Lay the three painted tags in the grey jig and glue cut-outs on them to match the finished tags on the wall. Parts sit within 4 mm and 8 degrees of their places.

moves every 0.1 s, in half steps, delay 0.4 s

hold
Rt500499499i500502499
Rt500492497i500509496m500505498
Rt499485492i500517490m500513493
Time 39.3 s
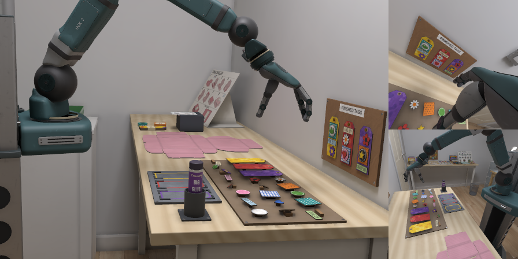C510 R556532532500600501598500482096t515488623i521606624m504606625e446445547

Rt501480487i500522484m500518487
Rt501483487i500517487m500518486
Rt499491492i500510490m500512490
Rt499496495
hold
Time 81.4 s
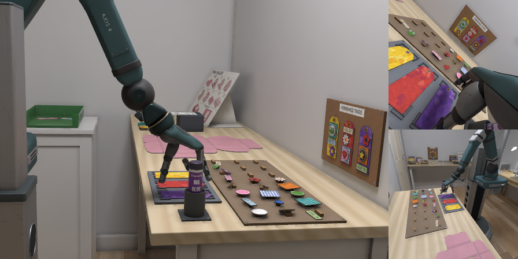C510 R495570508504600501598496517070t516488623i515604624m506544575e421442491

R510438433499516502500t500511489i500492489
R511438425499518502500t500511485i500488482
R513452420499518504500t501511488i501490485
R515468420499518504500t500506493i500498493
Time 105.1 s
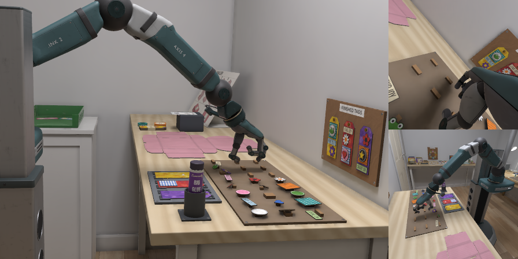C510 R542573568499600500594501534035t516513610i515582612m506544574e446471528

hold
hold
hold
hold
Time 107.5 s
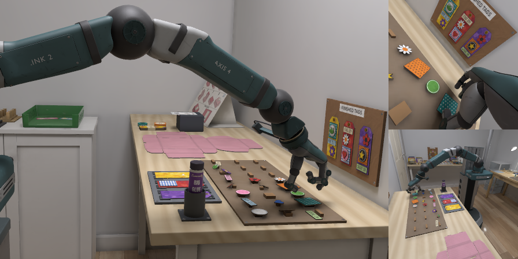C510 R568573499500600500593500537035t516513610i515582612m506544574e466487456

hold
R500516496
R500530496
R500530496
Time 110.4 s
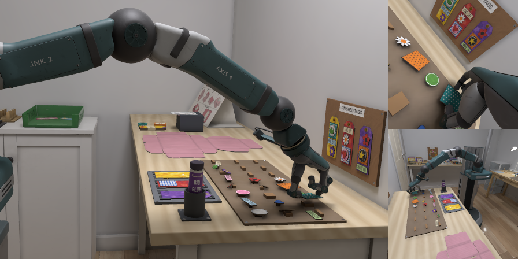C510 R568576497500600500593500537025t516519606i517575608m506544567e467488453

B502500500
B509500500
B519500500
B528500500
B537500500
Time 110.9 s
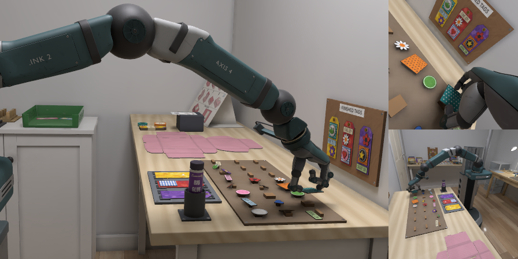C510 R568573497500600500593500537025t516519606i517575608m506545567e466486453

B545500500
B552500500
B559500501
B563500501
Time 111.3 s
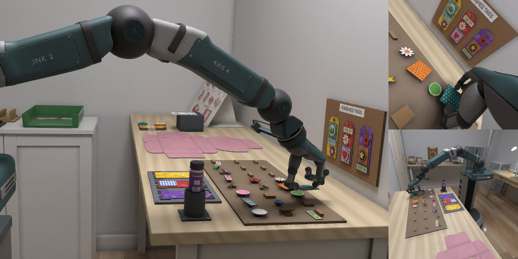C510 R566573504500600500593500537025t516519606i517575608m506545567e465486460

B566500500
B568500500
B568500500
B567500500
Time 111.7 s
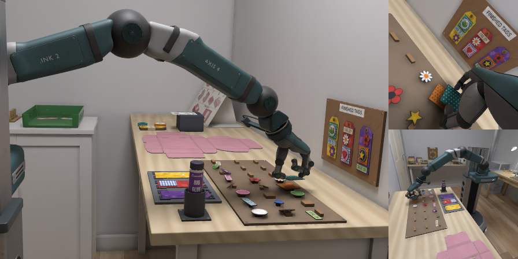C510 R563573526500600500593500537025t516519606i517575608m506545567e461486482

B565500500
B561500501
B556500501
B549500500
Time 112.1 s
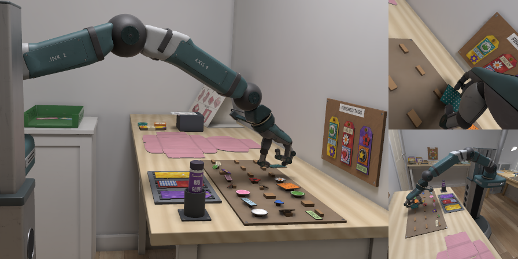C510 R557573555500600500593500537025t516519606i517575608m506545567e456486511

B542500500
B533500500
B524500500
B515500500
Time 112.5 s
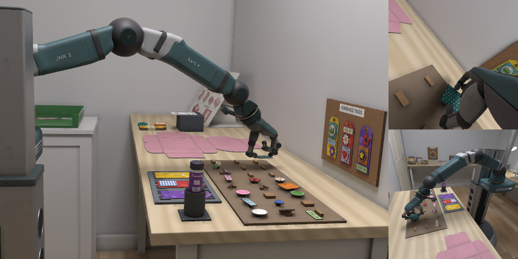C510 R553573582500600500593500537025t516519606i517575608m506545567e451486538

hold
hold
hold
hold
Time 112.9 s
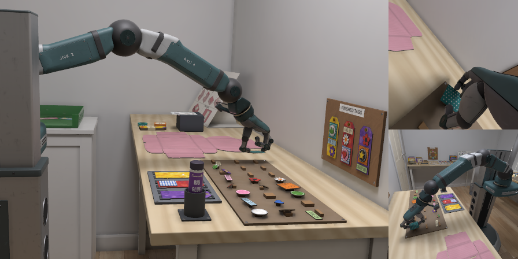C510 R550573597500600500593500537025t516519606i517575608m506545567e449486553

hold
hold
R497500497
R485500488
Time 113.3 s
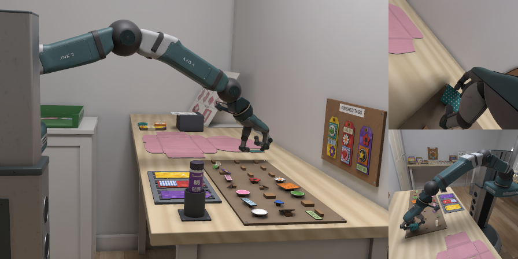C510 R550573598500600500593500537025t516519606i517575608m506545567e448486554

R469500475500502500500
R450498458500504500500
R433500445500506500500
R423500437500506500500
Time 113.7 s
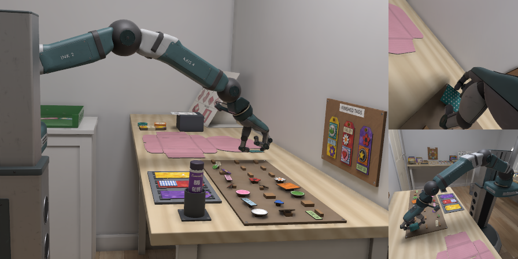C510 R549573598500600500593500537025t516519606i517575608m506545567e448486554

R420500434499508502500
R419500431501508503500
R419502431499508502500
R419502431499508502500
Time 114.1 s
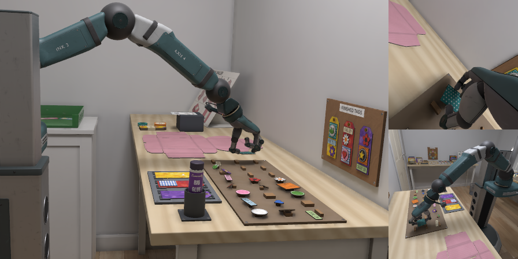C510 R539573590500600500594500534025t516519606i517575608m506545567e443474550

R420500429499510502500
R418500428499510502500
R419502431499510502500
R424502435499510502500
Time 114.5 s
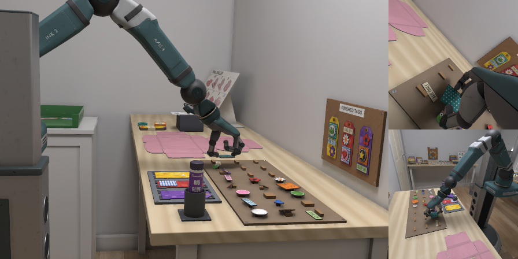C510 R522573575500600501596499529025t516519606i517575608m506545567e434460544

R433502440499510502500
R454510457499508502500
R473516475
R490512488499502502500
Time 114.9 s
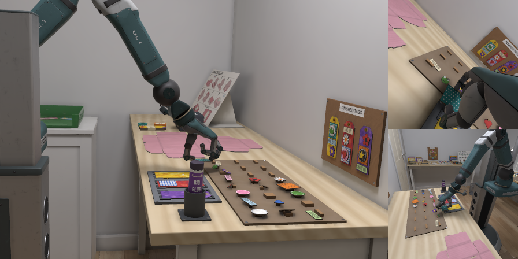C510 R504574560500600501598499522025t516519606i517575608m506545567e425450537

R496504494
hold
hold
R502508501
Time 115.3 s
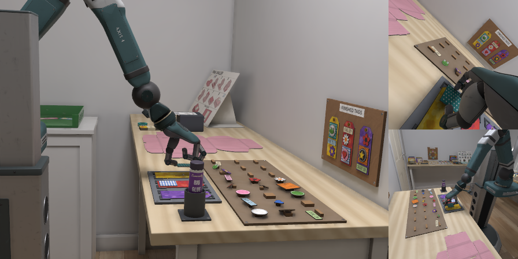C510 R493575551500600502599500517025t516519606i517575608m506545567e421447534

R503516499
R501520498
R500518500
R500514500
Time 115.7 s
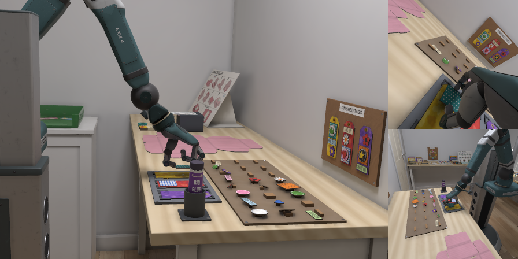C510 R492576550499600501599501516025t516519606i517575608m506545567e421447533

R500508500t500502500
R500504500501500498500t500501500i500499500
Rt500499500i500501500
Rt499497501i500504500
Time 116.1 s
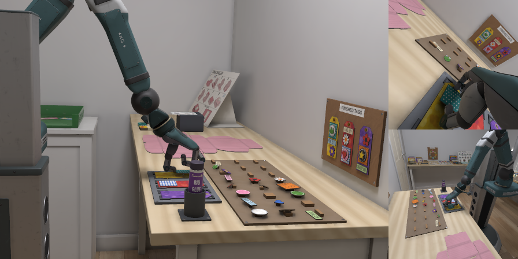C510 R493580550499600501599501516025t516519606i517575608m506545567e424449534

Rt499496502i499504501
Rm500499503
Rt500498501m500499505
hold
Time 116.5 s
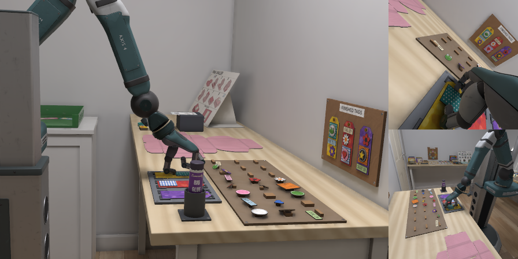C510 R493581550500600501599500516026t516519607i517575608m506545567e425450534

Rt500498500m500500502
hold
hold
R500492500t500499501
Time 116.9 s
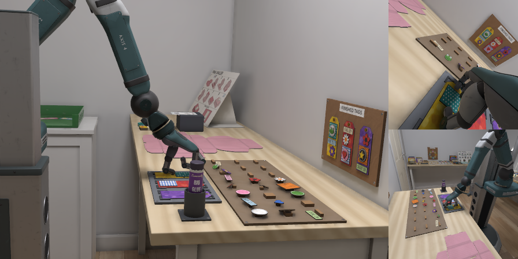C510 R493581550500600501599500516030t515516608i516579609m506544569e425450534

R500484500t501503499i501496499m500500503
R504470500t500502500i500499500
R514464497499502502500t500503499i500498499m500500499
R536468490498504506500t500502499m500500501
R558480483497504507500t500501500i501497499m500500499
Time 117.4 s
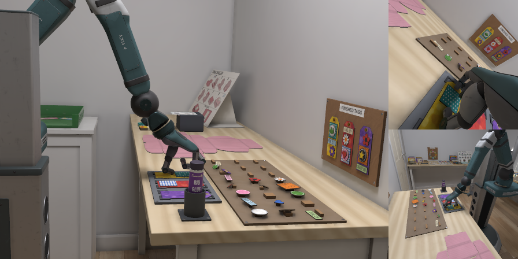C510 R493580550500600501599500516032t516514608i516579609m506544571e425449534

R577492478497506507500t500501499i500498500m500500502
R586500475496506509500t500502499i500499500m500500501
R582502475498506510500
R573502476497504507500
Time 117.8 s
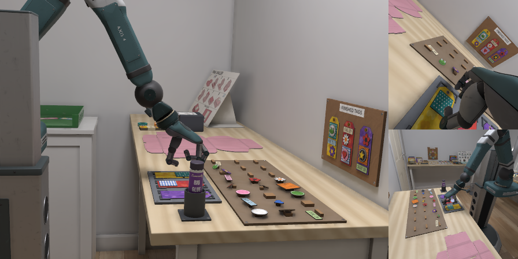C510 R496574549498600501599502515028t516517607i516576608m506543573e421447533

R556502481499504504500t501500500
R539502487499502502500
R520500493
R505500498500500500500
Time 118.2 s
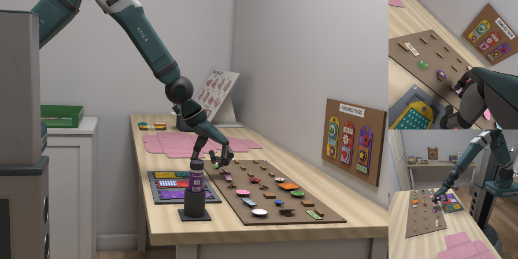C510 R513573545490600500599510510025t516519606i516575608m506543574e430453531

hold
hold
B501500500
B507500500
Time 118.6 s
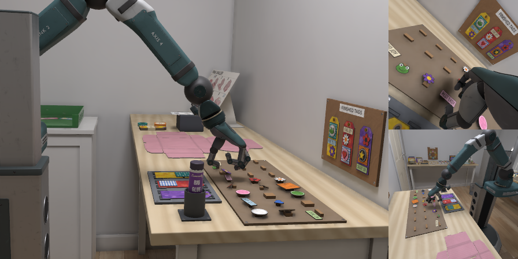C510 R522573542488599499599512509025t517519606i516575608m506543574e435458530

B520500500
B534500500
B545500500
B554500500
